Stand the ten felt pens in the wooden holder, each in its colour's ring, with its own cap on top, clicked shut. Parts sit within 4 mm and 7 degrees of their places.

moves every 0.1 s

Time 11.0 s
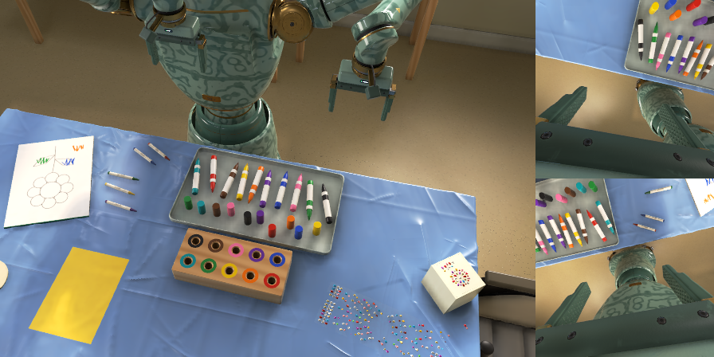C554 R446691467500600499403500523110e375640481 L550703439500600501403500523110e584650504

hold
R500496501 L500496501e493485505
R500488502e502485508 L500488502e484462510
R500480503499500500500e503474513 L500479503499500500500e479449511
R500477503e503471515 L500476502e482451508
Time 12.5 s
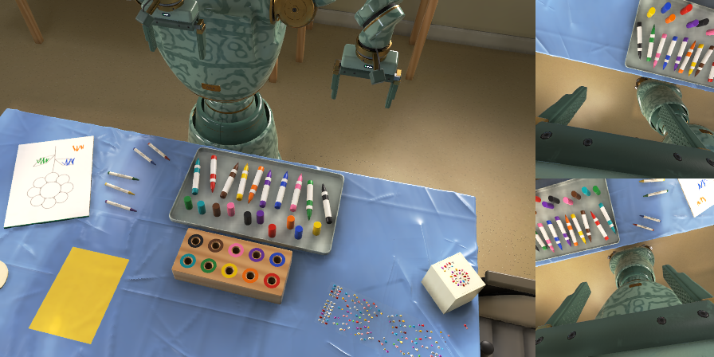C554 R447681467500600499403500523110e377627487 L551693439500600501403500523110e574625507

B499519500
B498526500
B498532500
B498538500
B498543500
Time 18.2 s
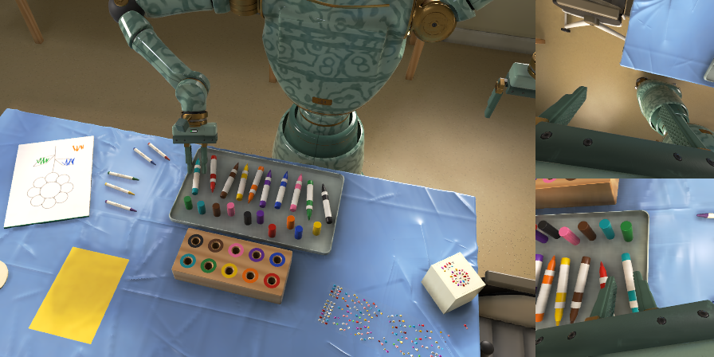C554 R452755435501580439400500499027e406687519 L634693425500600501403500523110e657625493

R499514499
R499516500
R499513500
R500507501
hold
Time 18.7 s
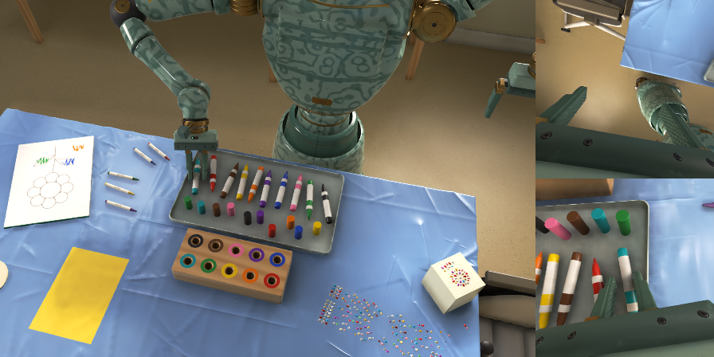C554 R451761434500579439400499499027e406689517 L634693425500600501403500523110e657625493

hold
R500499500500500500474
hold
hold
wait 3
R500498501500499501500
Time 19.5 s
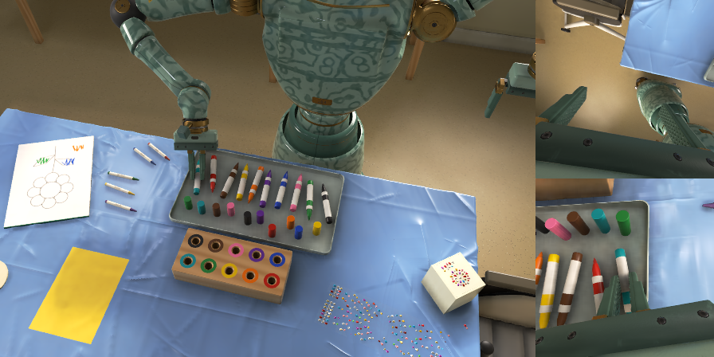C554 R451761434500579439400499499014e406689517 L634693425500600501403500523110e657625493

R500487501501496504500
R500473499503492508500
R500460494504489511500e499482495
R498456491504485514500e500479492
R499469493504473521500
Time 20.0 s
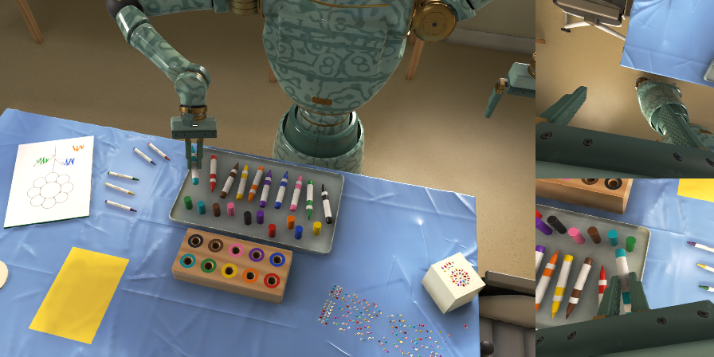C554 R451745432496582443404481479014e406683516 L634693425500600501403500523110e658625493

R500488497503461528500
R500499499502454532500
R499500500501453532500
R499499500501452532500
R500499498502455531500
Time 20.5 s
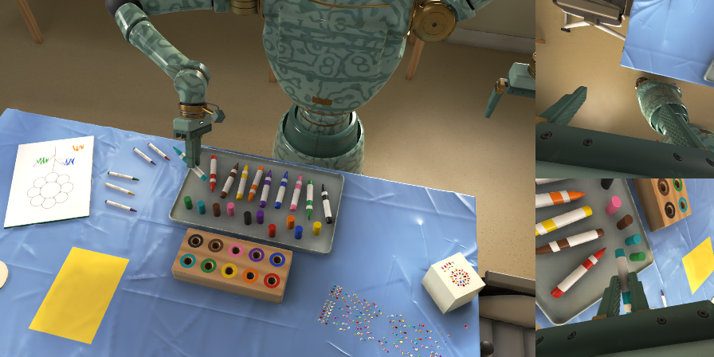C554 R451744431496582443472445422014e406681515 L634693425500600501403500523110e658625493

R501497486503468526500
R501495472502481521500e509491463
R502493464502488518500
R501493463502490517500
R501492464502491517500
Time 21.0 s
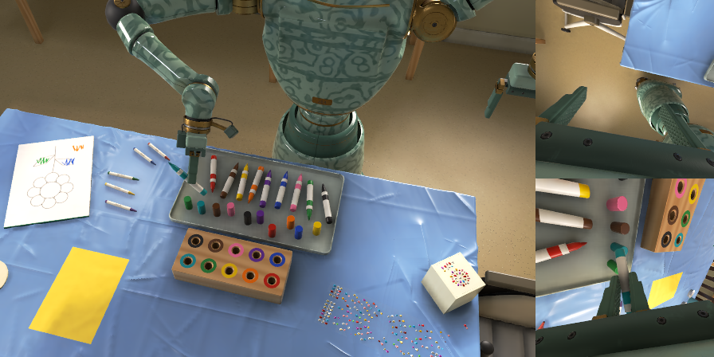C554 R451741416484582445518448417014e411677498 L634693425500600501403500523110e658625493

R501493464501491517500
R502493464502490517500
R502493464502490517500
R502493464501490517500
R501494464501490517500
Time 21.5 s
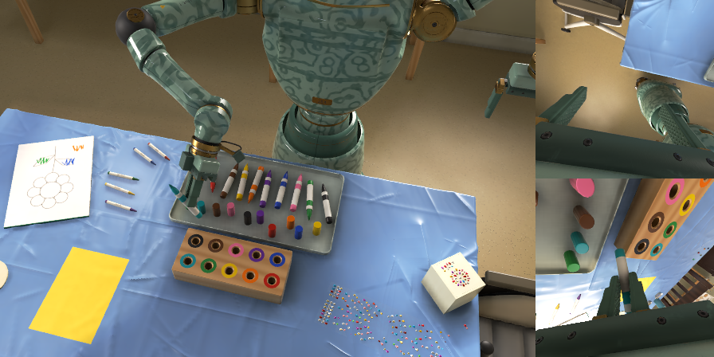C554 R452738397469577444547461421014e421674480 L634693425500600501403500523110e658625493

R501494464502490517500e525495472
R501494464502490517500
R501495464501490517500
R501497464501490517500
R501498465501490517500
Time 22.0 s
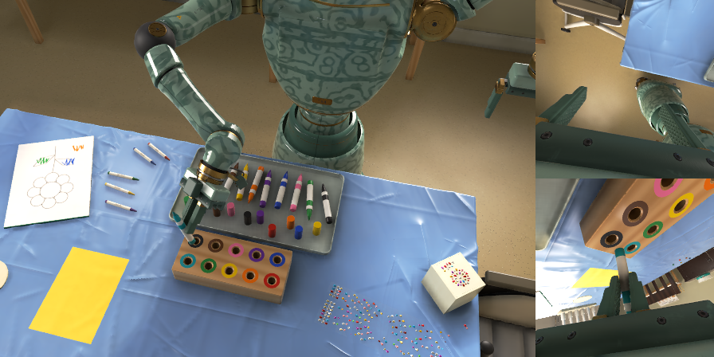C554 R453735378456567440569482430014e434674467 L634693425500600501403500523110e658624493

R501499469502490517500
R501501477502491515500
R501503485501493512500
R500503493500496507500
hold
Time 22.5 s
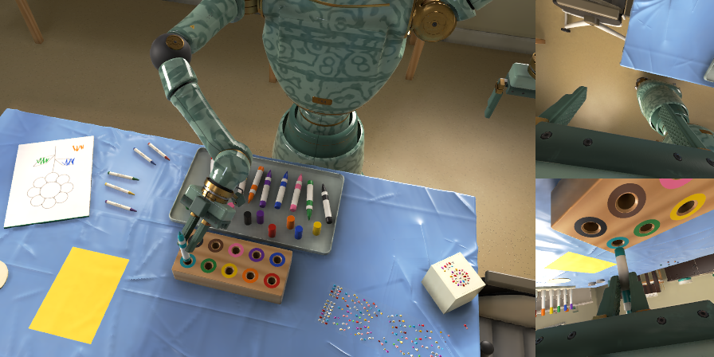C554 R453736369450559437579500438014e444677460 L634693425500600501403500523110e658624493

hold
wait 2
R500502501
R501505501
R501508501
R500510501
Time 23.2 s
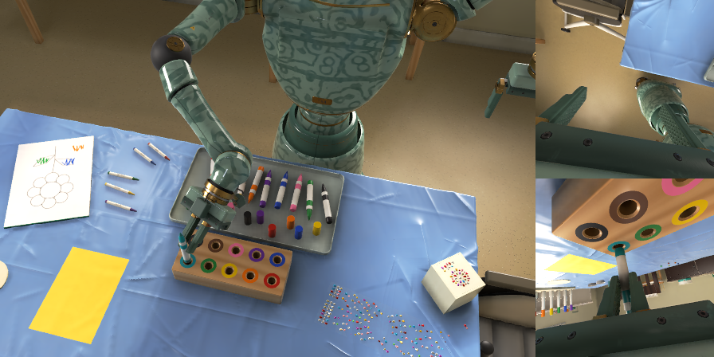C554 R453738369450560437578500438014e444678460 L634693425500600501403500523110e658624493

R500513500
R500516500
R500516501e504506497
R500512501500500500516
R500506500
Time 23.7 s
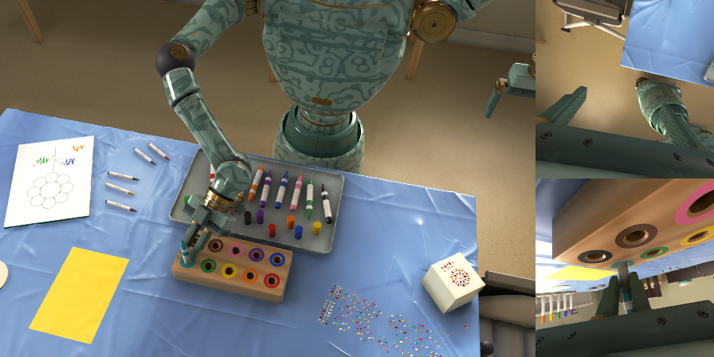C554 R453746369450559437579500438031e446682459 L634693425500600501403500523110e657625493

R500501500
hold
hold
hold
hold
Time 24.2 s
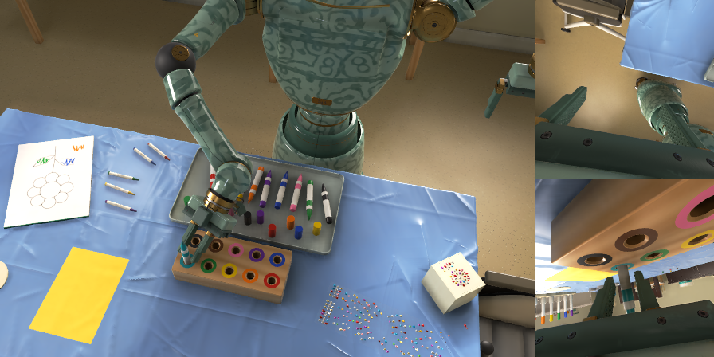C554 R453746369450560437578500438030e446682459 L634693425500600501403500523110e657625493

hold
hold
R506491509499504497500
R514483519497508493500
R520474527495512490500
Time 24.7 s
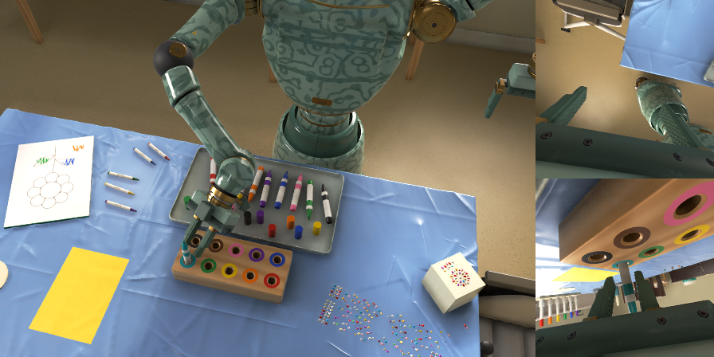C554 R456743372450561438575495434030e444680459 L634693425500600501403500523110e657625493

R522472529493516487500
R515480520485524479500
R506492508477532471500
R501499501472536467500e498509501
R500500500471537467500
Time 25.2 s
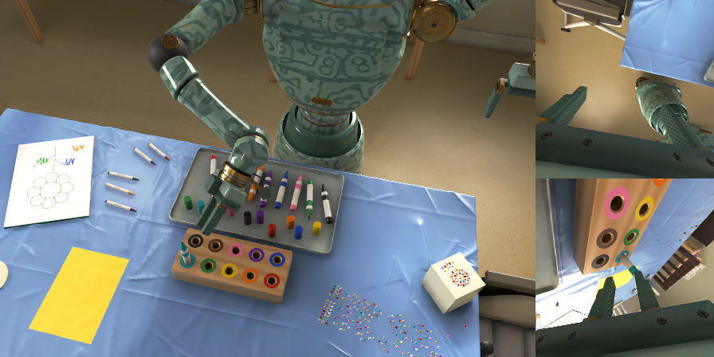C554 R462736380449563442528448419030e442678461 L634693425500600501403500523110e657625493

R500499501471537467500
R500499501471536467500
R500499500471536466500
R500500500470537466500e499511502
R500500500471537467500
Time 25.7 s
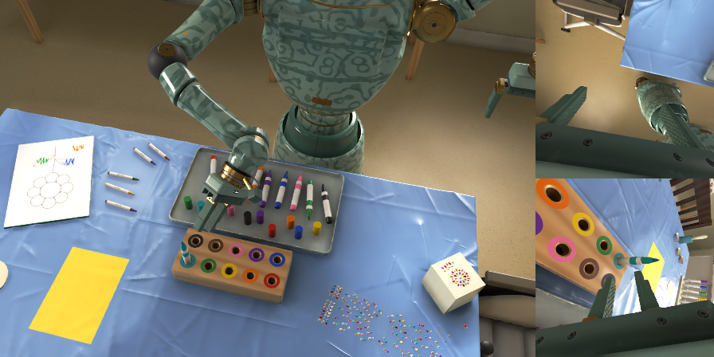C554 R462736380449563442444424466030e440685462 L634693425500600501403500523110e658625493

R500500503473535468500
R497505514483525473500
R494510526494513478500
R493514533500507481500
R493514534501506481500
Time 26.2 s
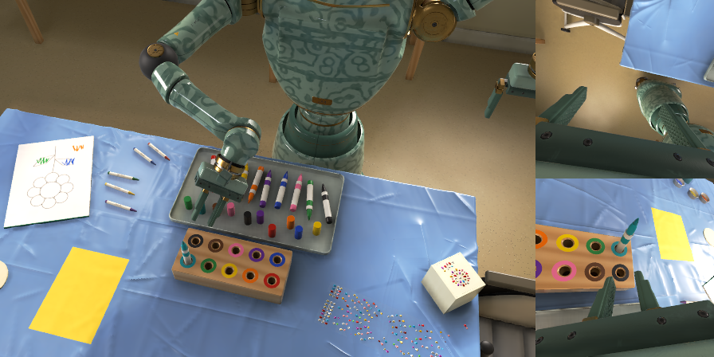C554 R460739389457571445411456512030e432690469 L634693425500600501403500523110e658625493

R493515534502505481500
R493515533502505481500
R493516532502505481500
R494514528501505482500e478501530
R496513521501505484500
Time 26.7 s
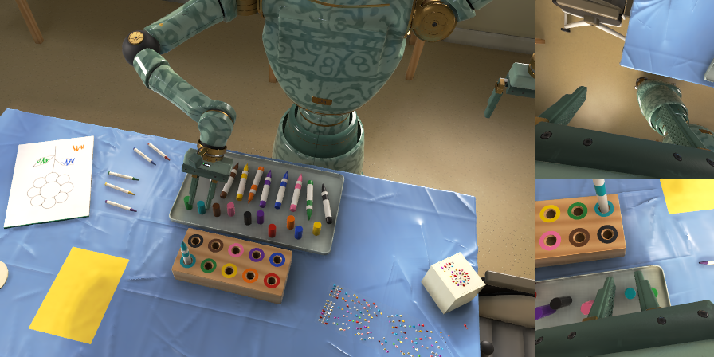C554 R457747405478583449403487520030e419692485 L634693425500600501403499523110e658625493

R498509513501504486500
R499505507501502492500
R499501503501501497500
hold
R500500500500500500500
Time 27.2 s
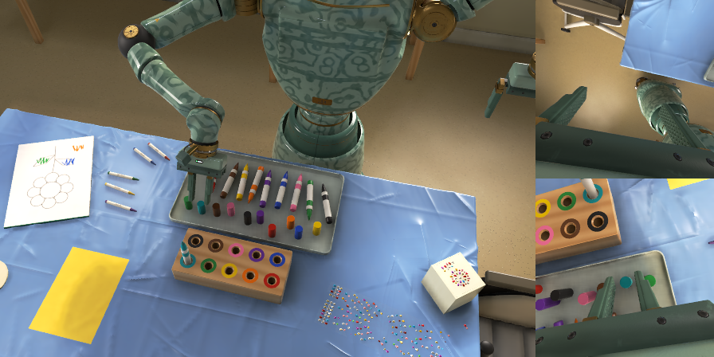C554 R456750409488586451403500524030e416693490 L634693425500600501403500523110e658625493

R500500500
R500501500
R500509500
R501518500
R501520500
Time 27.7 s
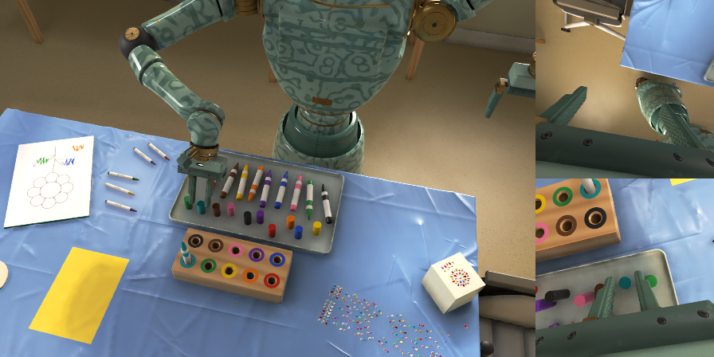C554 R456754408487586451403500524030e416695490 L634693425500600501403500523110e658625493

R501516500
R500509501
hold
hold
R500500501500500500470
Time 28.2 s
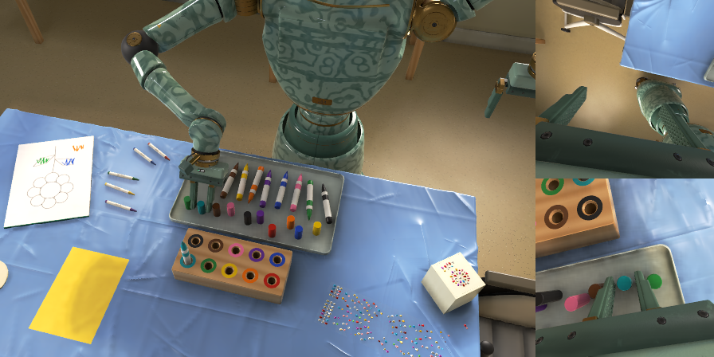C554 R456759408488586451403500524030e417697490 L634693425500600501403500523110e658625493

hold
hold
hold
R500498500
R500489498
R499478495
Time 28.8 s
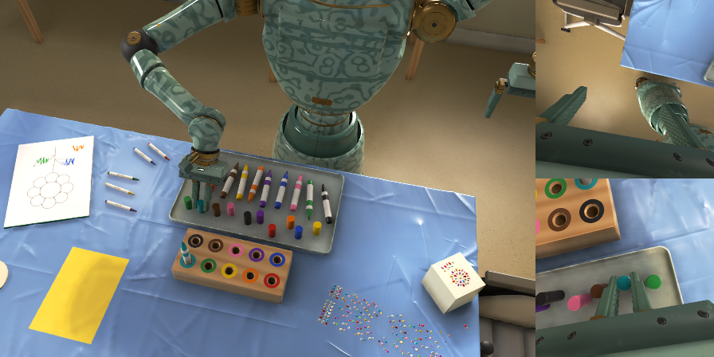C554 R456756408488586451403500524018e417696490 L634693425500600501403500523110e658625493

R499468488
R499463480
R498460471
R498461464
R497464460
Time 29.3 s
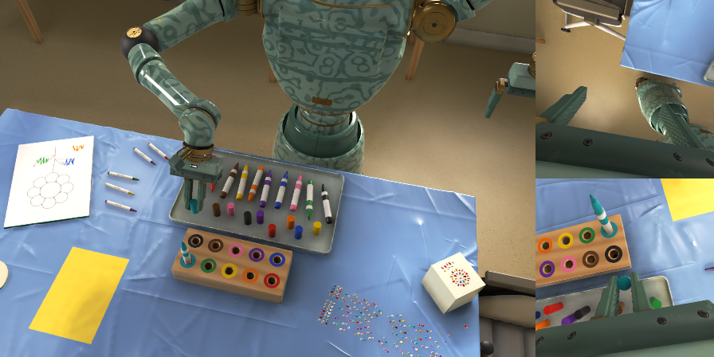C554 R455737394488586451403500524018e420689483 L634693425500600501403500523110e658625493

R497467458e519483473
R497470457
R497473457
R497479462
R497484468
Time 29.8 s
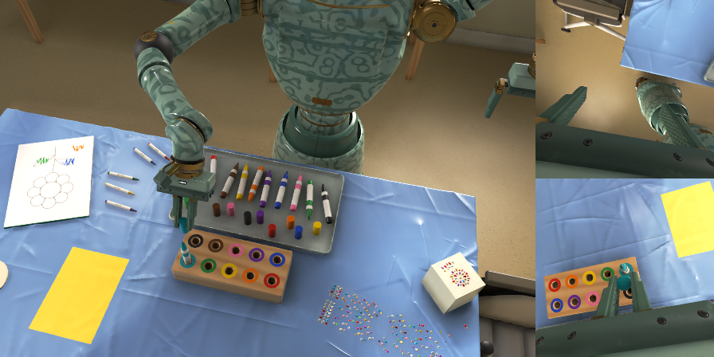C554 R454724373488587452403500524018e432682468 L634693425500600501403500523110e657625493

R498491477
R498495484
R498499492
hold
hold
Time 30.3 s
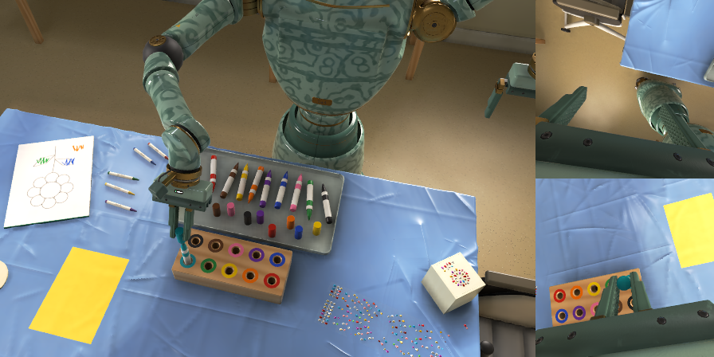C554 R453722368488586451403500524018e438681463 L634693425500600501403500523110e657625493

R500499501
hold
hold
hold
R500499501
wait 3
R500506501499500500500
R499513502
R499519502
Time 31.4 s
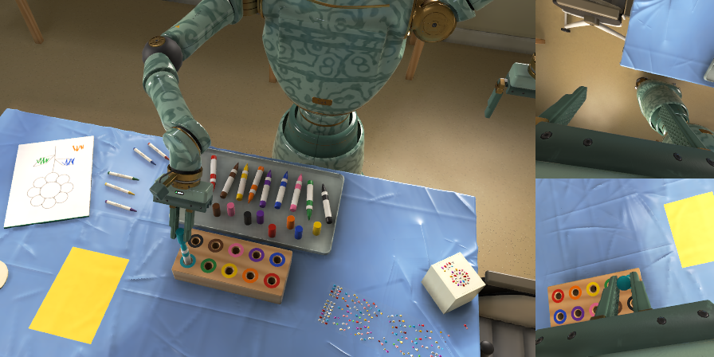C554 R453724368488586450403500524018e437683464 L634693425500600501403500523110e657625493

R500519501
R501518500
R500517500501500500500
R500518500502500500500
R500520501503500500500
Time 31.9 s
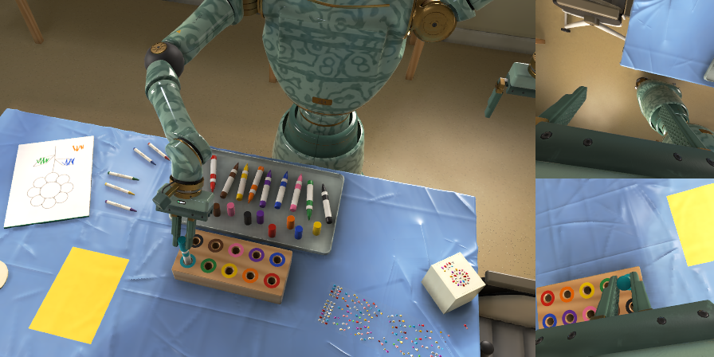C554 R453732368488586451403500524018e438687464 L634693426500600501403500523110e657625493

R499523501
R498522501504500499500
R498508501502500499500
R498494500500500500500
R499491500
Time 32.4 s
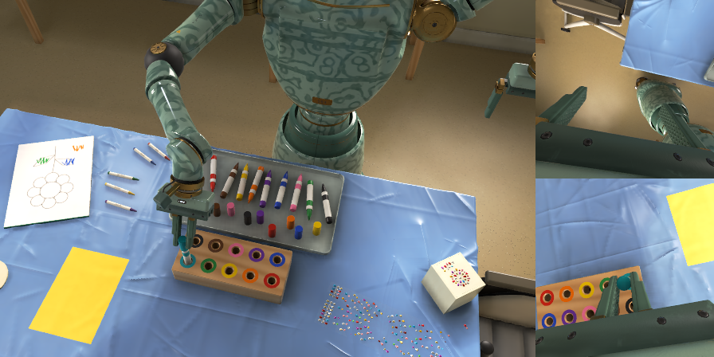C554 R453732368488586450403500524018e437687464 L634693425500600501403500523110e657625493

R500491501
hold
hold
hold
hold
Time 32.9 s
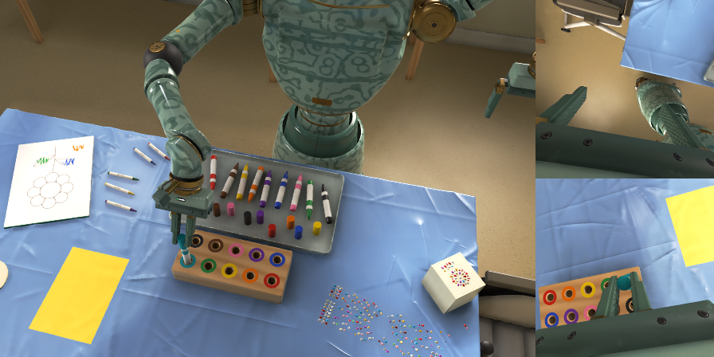C554 R453730368488586450403500524018e437686465 L634693425500600501403500523110e657625493

hold
R500503500
R500506500500500500515
R500505500e501499500
hold
hold
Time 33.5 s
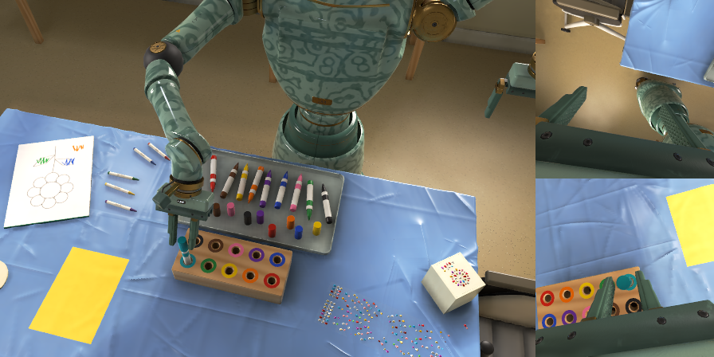C554 R453732368487586450403500524033e438686465 L634693425500600501403500523110e658624493

R501498502500500500494
R503491505502500500500
R506482510504499499500
R515476517508499498500
R525477524511498498500
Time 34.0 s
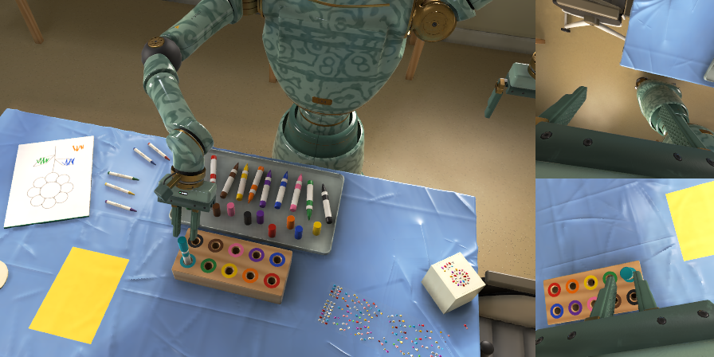C554 R456726372489589455403500523027e437682465 L634693425500600501403500523110e658624493

R533483528513498498500
R537491530513498498500
R539498530513498498500
R541502530513498498500
R541506529513498498500
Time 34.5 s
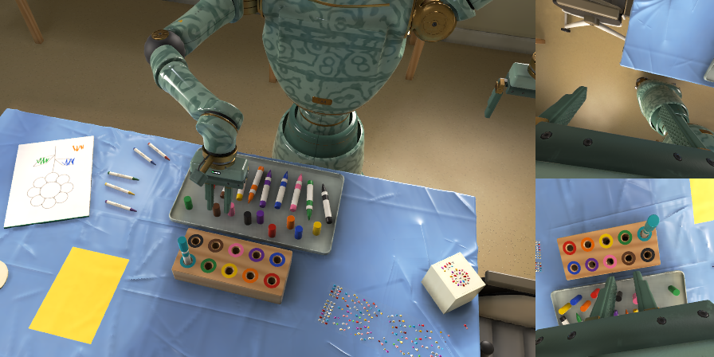C554 R475721386494597475402498519027e441676462 L634693425500600501403500523110e658624493

R541508528513499498500
R541512528513498498500
R541513527513498498500
R539515527513498498500
R539516526513498498500
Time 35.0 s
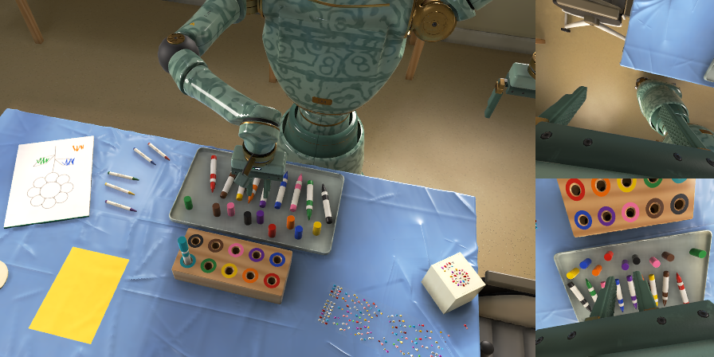C554 R496728400497600497401498516027e450676457 L634693425500600501403500523110e658624493

R538519525513498498500
R538521525513498498500
R537522524513498498500
R536524523512499498500
R534527522512499498500
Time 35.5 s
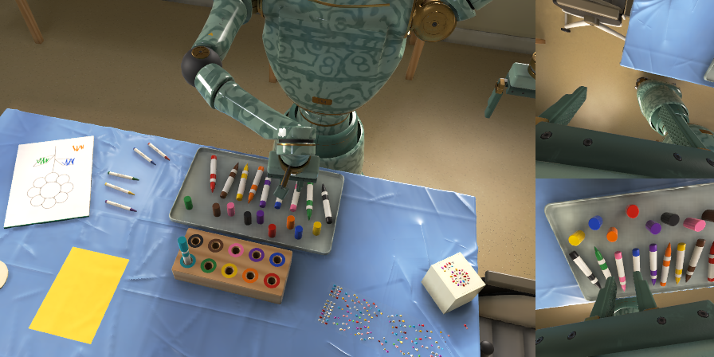C554 R515739413500598520401498512027e463681452 L634693425500600501403500523110e658624493

R531529520512498497500
R525529516512498497500
R518527512512498498500
R510521507511498498500
R504515504508499498500
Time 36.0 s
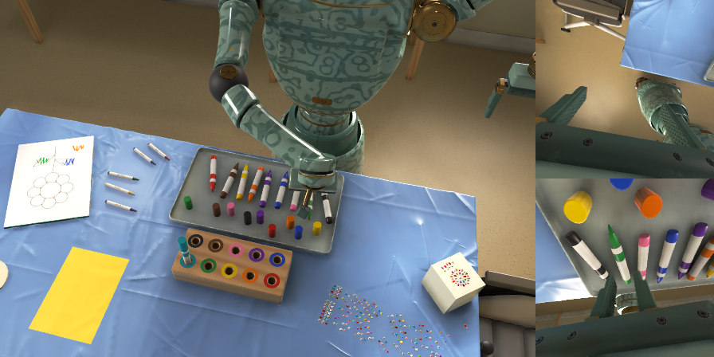C554 R527753420503591541400499508027e477691451 L634693425500600501403500523110e658624493

R501508501504500499500
hold
hold
hold
R500502503500499500500
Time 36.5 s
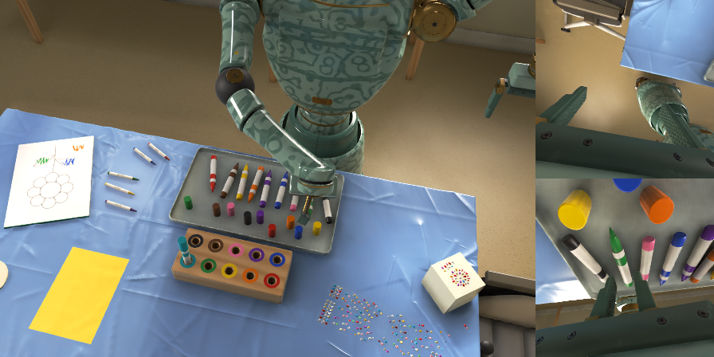C554 R527755420504590544400500508027e480693451 L634693425500600501403500523110e658624493

R500504506
R500509505
R500512502
R500512500
R500510500
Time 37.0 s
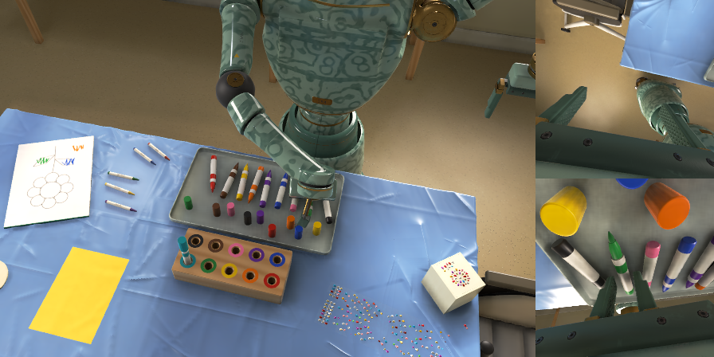C554 R527760421503589544400500507027e480696451 L634693425500600501403500523110e658624493

hold
R500502501
hold
R500500500500500500473
R500499500
